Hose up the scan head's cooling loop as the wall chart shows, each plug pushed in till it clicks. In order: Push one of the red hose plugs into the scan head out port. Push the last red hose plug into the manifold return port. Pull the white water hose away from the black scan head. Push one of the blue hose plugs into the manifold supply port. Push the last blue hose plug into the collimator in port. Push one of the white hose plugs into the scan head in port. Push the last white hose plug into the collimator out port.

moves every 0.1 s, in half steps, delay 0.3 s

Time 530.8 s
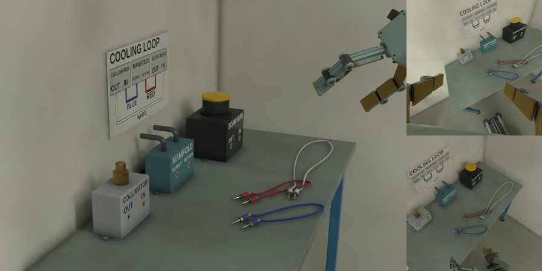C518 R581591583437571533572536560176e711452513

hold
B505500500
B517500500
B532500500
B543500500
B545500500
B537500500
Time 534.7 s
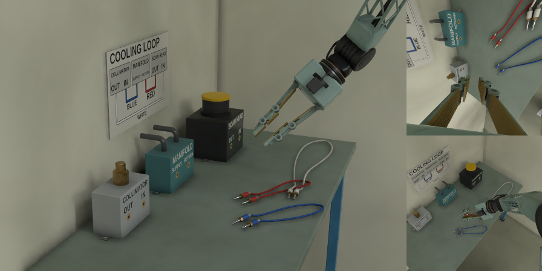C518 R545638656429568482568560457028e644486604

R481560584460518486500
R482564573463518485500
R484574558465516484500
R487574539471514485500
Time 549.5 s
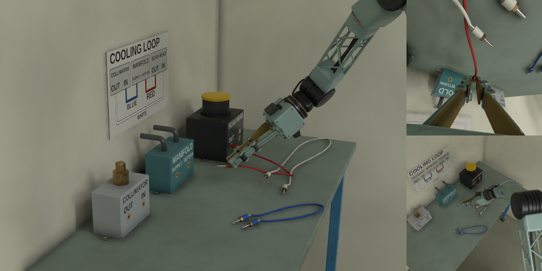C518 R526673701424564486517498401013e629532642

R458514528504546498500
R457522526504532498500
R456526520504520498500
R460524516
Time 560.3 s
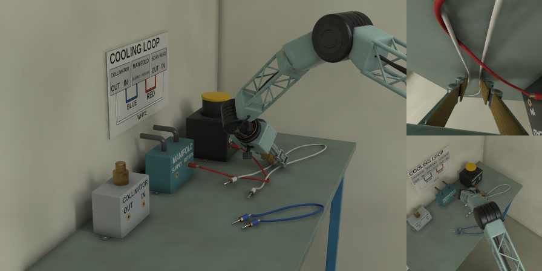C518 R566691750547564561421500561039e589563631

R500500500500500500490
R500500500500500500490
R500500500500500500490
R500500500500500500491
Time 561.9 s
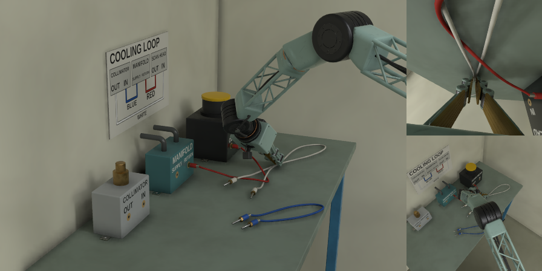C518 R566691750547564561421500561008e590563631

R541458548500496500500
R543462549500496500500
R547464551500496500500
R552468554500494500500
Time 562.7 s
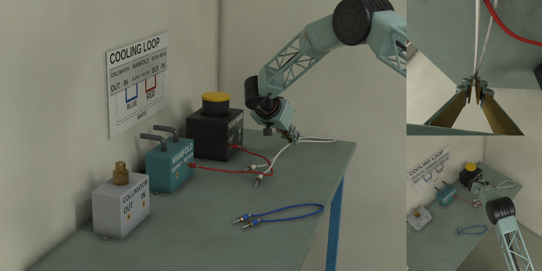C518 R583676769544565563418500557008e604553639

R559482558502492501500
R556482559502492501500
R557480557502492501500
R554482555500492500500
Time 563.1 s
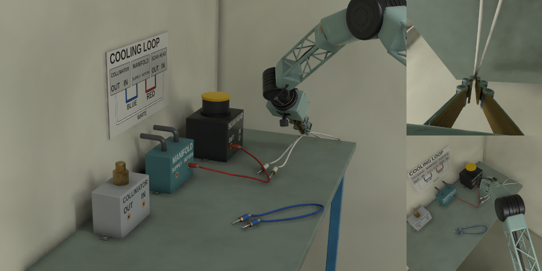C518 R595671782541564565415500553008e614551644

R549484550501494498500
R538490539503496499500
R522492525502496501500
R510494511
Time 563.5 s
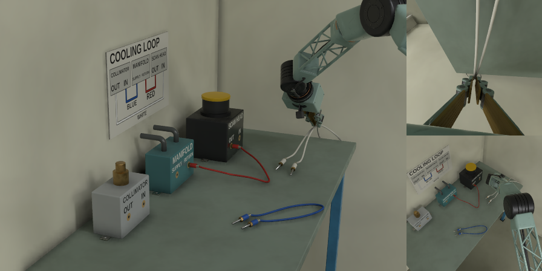C518 R607667794537565567413500549008e624550650

R505498503
R500500500503498499500
hold
R498500499
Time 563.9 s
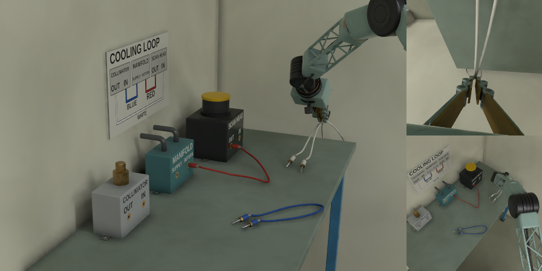C518 R613666800536565567412500547008e628551652

hold
R500500500498500499500
R499500497
R496498486
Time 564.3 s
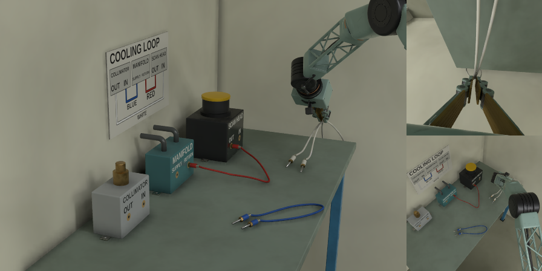C518 R613666800535564569411499546008e628550652

R492496470
R488496449500498500500
R484498433500496500500
R481494422
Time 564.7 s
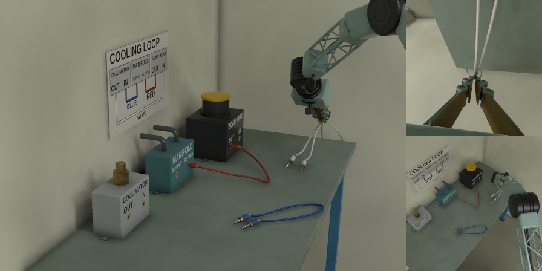C518 R613666799535564568411500546008e628549652

R479496418497498498500
R481504419
R481512422496500500500
R482526429
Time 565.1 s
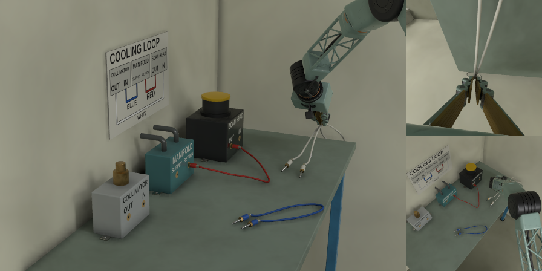C518 R610665785533563570410499544008e626539645

R486536441
R487546451
R488550461
R491554469498504499500
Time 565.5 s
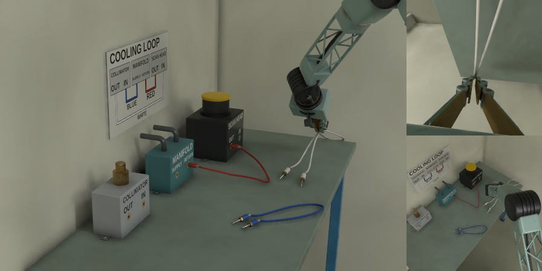C518 R605667769532563571409499542008e622531638

R492558474
R492560479
R494556483497502501500
R495542488
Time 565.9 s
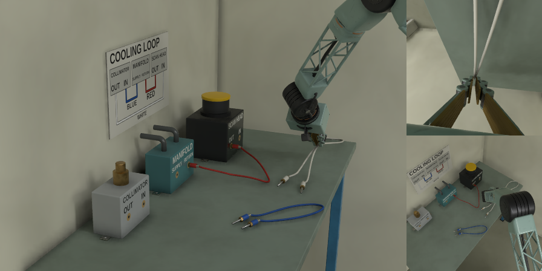C518 R603678760533563570410499543008e617534637

R498528492498502499540
R500512496500500500540
R499504497500500500540
R501498498500500500540
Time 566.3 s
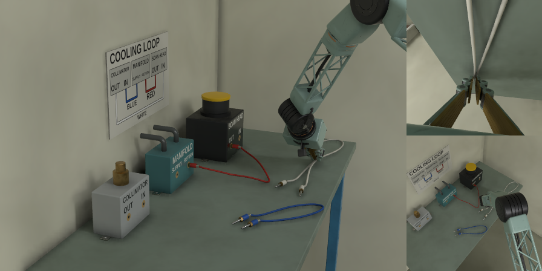C518 R601689756534564569411499545008e613542639

R499500502497500501539
hold
R500500500500500500500
hold
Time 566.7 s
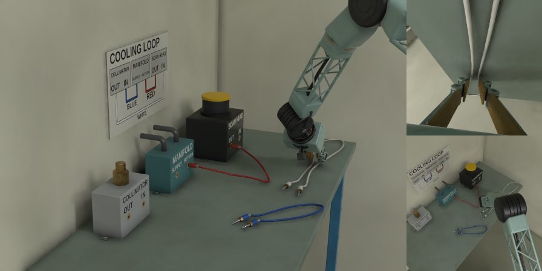C518 R601691755535564569411500545028e612543639

hold
hold
R500486500
R500472500500498500500
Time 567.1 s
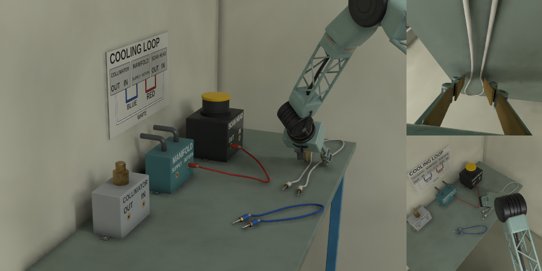C518 R601691756534564569411500545060e612543639

R498450496500494500500
R494442490500488500468
R482454471497474501500
R469474454497462501500
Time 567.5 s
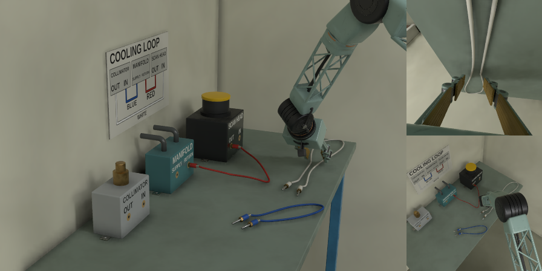C518 R601687755534564569410500544060e613540638

R465488445499458502500
R465494445499458502500
R467498446497460501500
R467498446496460500500
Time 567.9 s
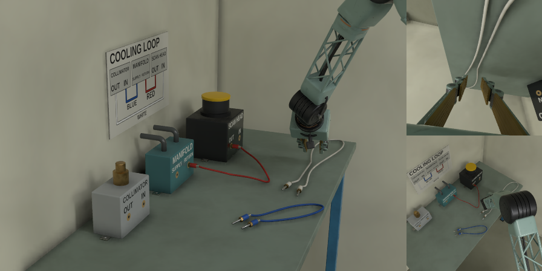C518 R596678748518564575403500524037e618527632

R465498445496460500500
R466496447496460502500
R464498446496458502500
R465498445496458502500
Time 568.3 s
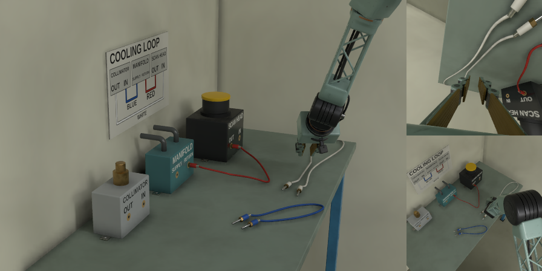C518 R589677736496564577400501494028e622518627

R464496444496456502500
R460496442496454502500
R461496440496452502500
R459496436496450502500
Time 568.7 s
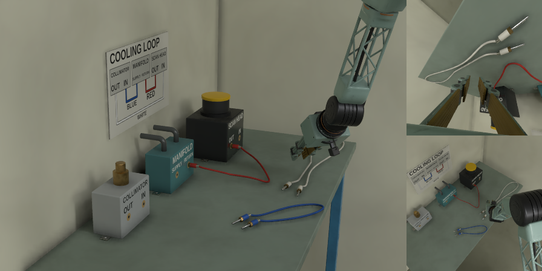C518 R582676724475565572406501466028e627513625

R459496436496448502500
R458496433495448501500
R458494433495448501500
R456494432496446502500
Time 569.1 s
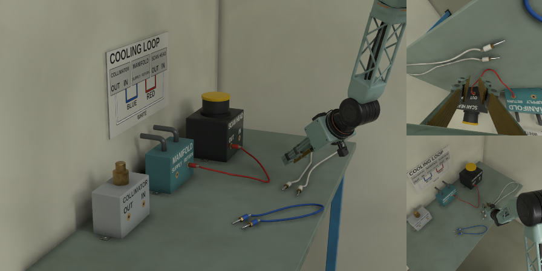C518 R574675713456565561420502441028e633509625

R457494431496446502500
R456496430496444502500
R455494427496442502500
R457496428495442501500
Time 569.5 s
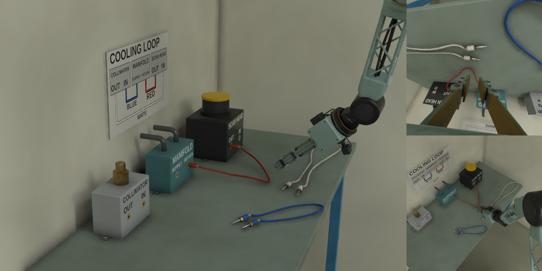C518 R565674698438567542445502416028e637507626

R454494424495442501500
R452494420495440501500
R451494418496436502500
R451494418497436501500
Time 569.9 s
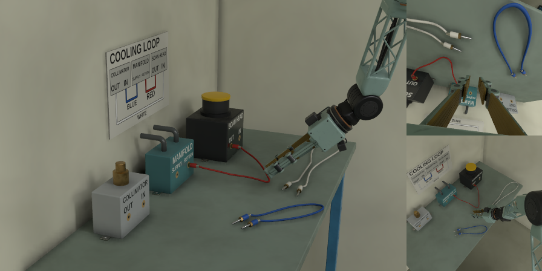C518 R556672683428567515481502402028e639507627

R451496418497438501500
R452496420497440501500
R457500428497444501500
R466514440497454501500
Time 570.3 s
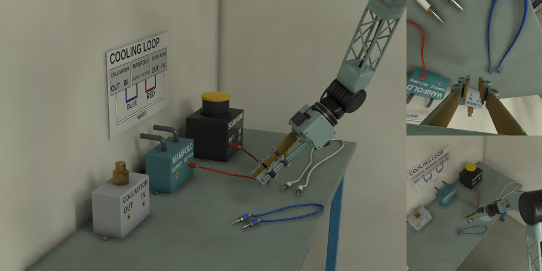C518 R545671663430569479530501405028e634511628

R473528456497466501500
R485532475496480502500
R493528489
R498516499499498502500
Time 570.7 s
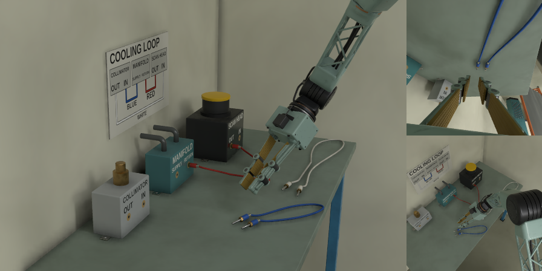C518 R536672649443569455562500422028e624517628

R500506500
hold
hold
R500506500501504498500
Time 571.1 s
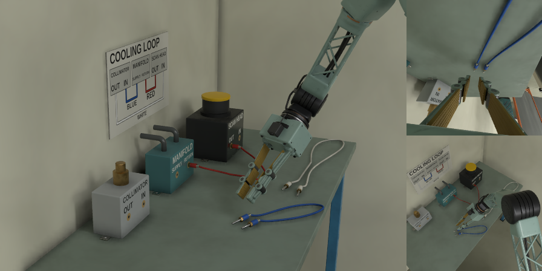C518 R535677646446568451567500426028e620524630

R499516497502508497500
R499528495506514494500
R499538497507518492500
R501538498506514494500
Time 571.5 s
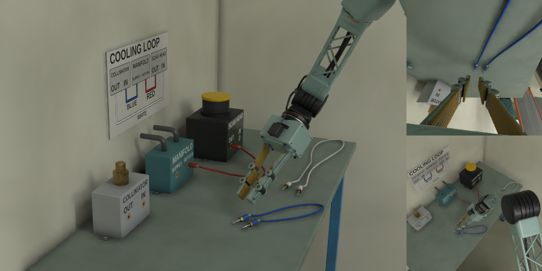C518 R535677646446569452566500425028e620524630

R500538500505508496500
R499532497
R498524499
R502514501
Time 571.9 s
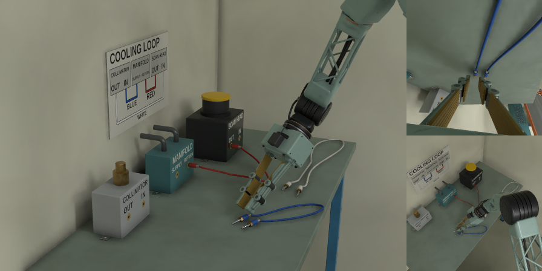C518 R535686646444572460558500418028e618523629

hold
hold
R498500499500500500472
hold
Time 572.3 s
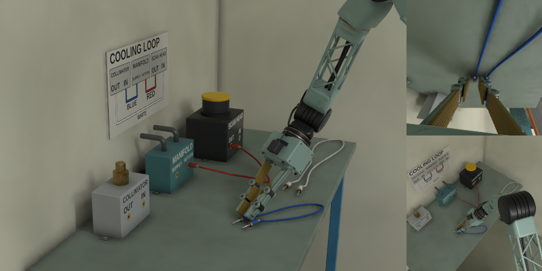C518 R535690646444573461557500418028e616526630

hold
hold
hold
hold
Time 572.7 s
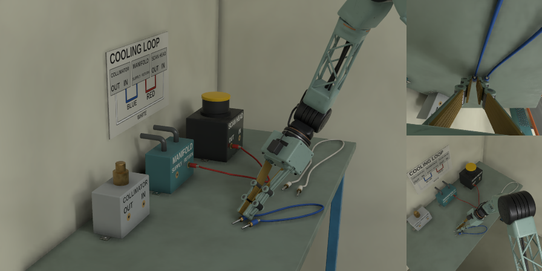C518 R535690646444573461557500418014e616526630

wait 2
R499488502
R497472505500502500500
R494448510500506500500
R488430516499514502500
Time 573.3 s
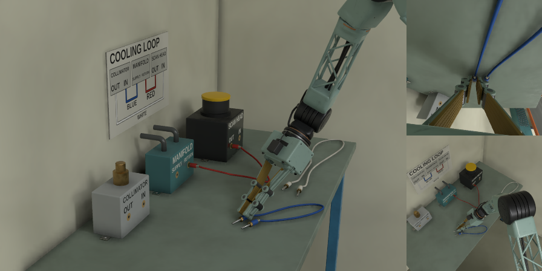C518 R535690646444573461557500418013e616526630

R478426529498528503500
R468434546496540507500
R457464565497548510500
R448490581498550511500
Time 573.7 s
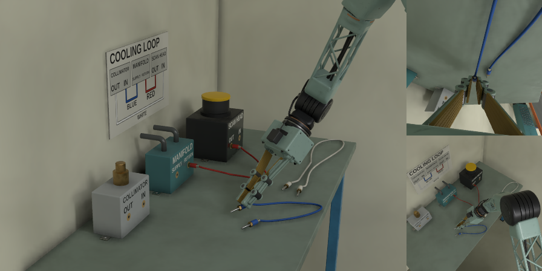C518 R533680648442573464553500415013e619519626

R442510586500552512500
R444512587501554510500
R447508585504554509500
R451508583507552509500
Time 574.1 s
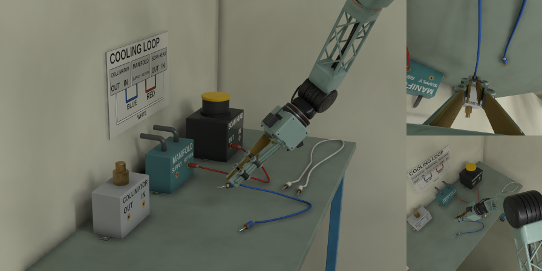C518 R524671661430569482523499403013e621514623

R453512572508548507500
R453516563506542506500
R453522549505532503500
R454528535505520503500
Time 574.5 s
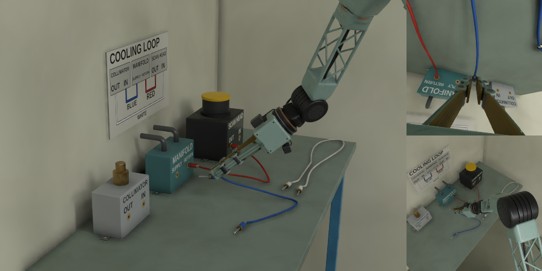C518 R513673679424564508488498401013e615518622

R461526523
R470522515503506502500
R484514507
hold
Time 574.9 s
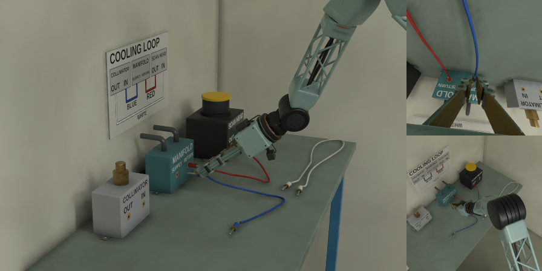C518 R503678690426562525467499406013e606525621

hold
hold
R492502505501500498500
R484500507
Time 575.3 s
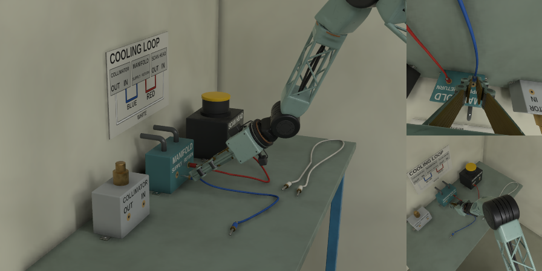C518 R499681692426561528464500407013e603529621

R480500507
R480498507
R482500508
R480500507500500500500
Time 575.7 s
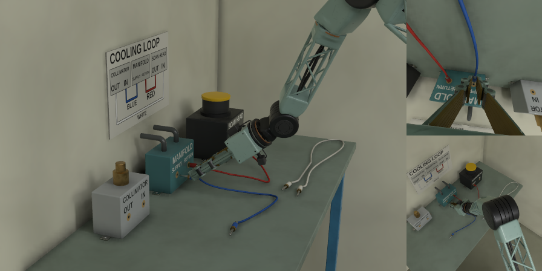C518 R497681692426562528464500407013e602529621

R480502507
R480500507501500503500
R479502508
R479500508502500504500
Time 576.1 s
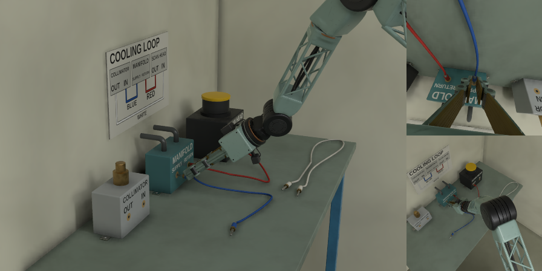C518 R493681694427562528464500407013e600531621

R472500511
R470500512503500506500
R466502515
R475502511503502506500
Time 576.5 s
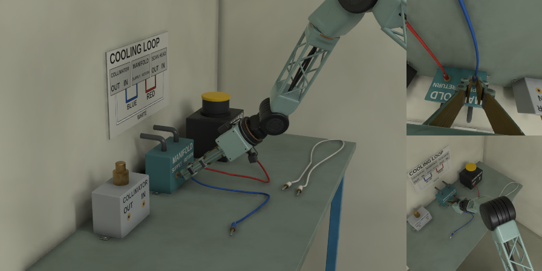C518 R491681694427563528465500406013e599532621

R476500509
hold
hold
R489500507501500503500
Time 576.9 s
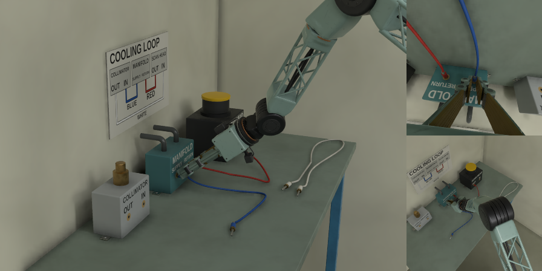C518 R488681695427562528465500407013e598534621

R499500502502500501500
R502500501
R504500498
hold
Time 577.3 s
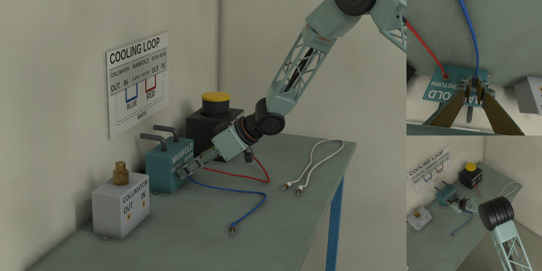C518 R488681695427562528464500407013e598533621

hold
R500500500
hold
R502500501500500500500
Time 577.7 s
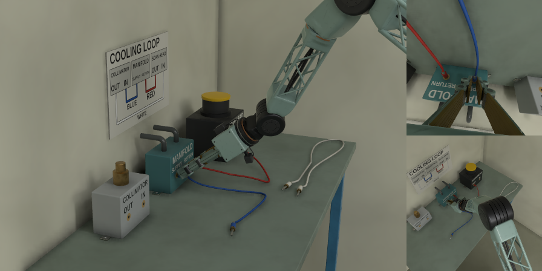C518 R488681695427562528464500407013e598533621

hold
R500500500500500500500
hold
hold
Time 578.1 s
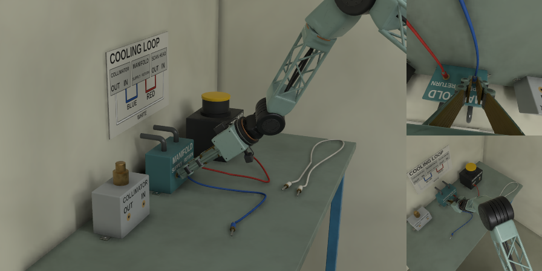C518 R488681695427562528465500406013e598533621

hold
hold
hold
hold
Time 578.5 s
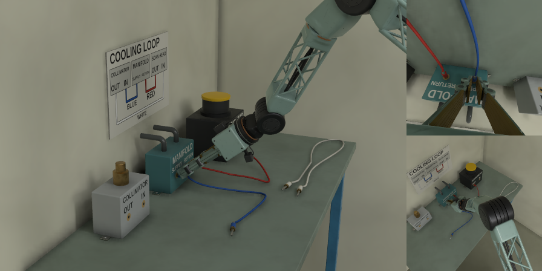C518 R488681695427562528465501406013e598533621

hold
R500500500498500499514
hold
R500500500
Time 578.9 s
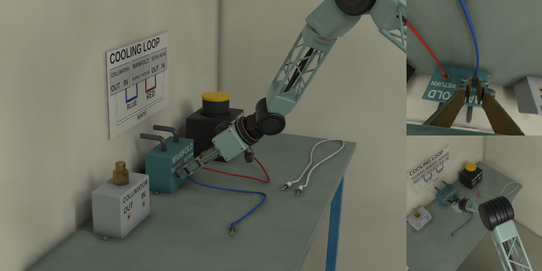C518 R488681695426561528465501406013e598533621

hold
hold
hold
R505494499
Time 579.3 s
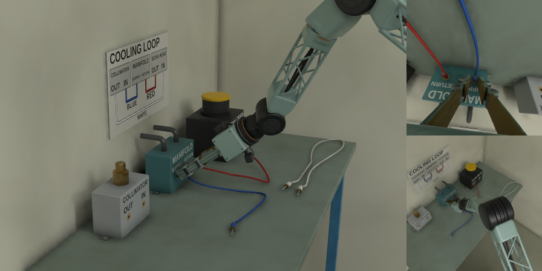C518 R489681695427562527465500406028e599533621

R514484496
R524468491500496500500
R532456484500488500500
R534456478498478499500
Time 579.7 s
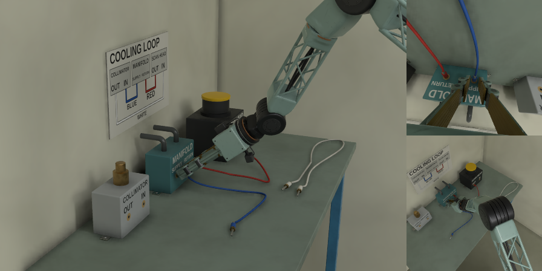C518 R489680695427562528465500406028e599533621

R530468469499466497500
R527484462498460496500
R526492453497452498500
R527496442497446498500
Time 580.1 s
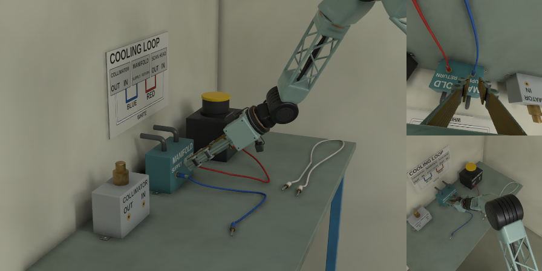C518 R496671691424562521475501403028e605525620

R530502437498442496500
R531502435496438495500
R533502433496436495500
R535504433495436497500
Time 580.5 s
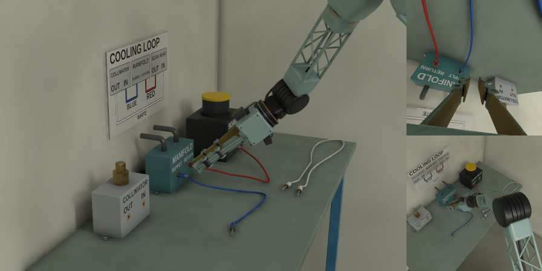C518 R501669681423564495508502400028e612524625

R533502429497436498500
R533502433498436496500
R534502432498436496500
R534504432499438497500
